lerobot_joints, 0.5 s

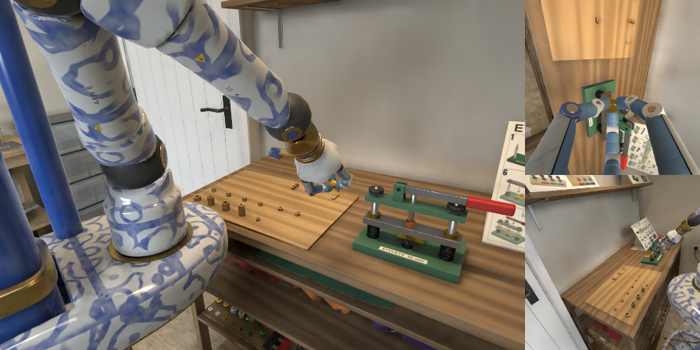R joints -55 -40 -94 142 -8 10 -26, 403 -176 186, 68 16 -71, 72 -32 62, 9, tips 0 -12 146, 11 7 146, -11 6 146. Torso joints 535. Base. Camera -104 -559 464, 59 72 -38, 76 -65 -6
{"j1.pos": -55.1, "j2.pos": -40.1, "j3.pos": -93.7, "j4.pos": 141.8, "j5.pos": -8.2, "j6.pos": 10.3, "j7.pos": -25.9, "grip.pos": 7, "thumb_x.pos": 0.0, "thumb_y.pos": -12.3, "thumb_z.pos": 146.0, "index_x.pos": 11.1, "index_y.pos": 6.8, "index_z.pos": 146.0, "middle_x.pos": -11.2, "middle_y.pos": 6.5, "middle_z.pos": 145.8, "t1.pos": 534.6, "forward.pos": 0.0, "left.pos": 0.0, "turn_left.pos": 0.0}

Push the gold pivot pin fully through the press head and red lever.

{"j1.pos": -50.3, "j2.pos": -80.6, "j3.pos": -101.5, "j4.pos": 130.5, "j5.pos": -19.8, "j6.pos": 12.6, "j7.pos": -44.4, "grip.pos": 0, "thumb_x.pos": 0.0, "thumb_y.pos": 4.3, "thumb_z.pos": 136.4, "index_x.pos": -7.9, "index_y.pos": -6.2, "index_z.pos": 132.0, "middle_x.pos": 8.3, "middle_y.pos": -5.4, "middle_z.pos": 132.3, "t1.pos": 534.5, "forward.pos": -0.1, "left.pos": 0.1, "turn_left.pos": 0.0}
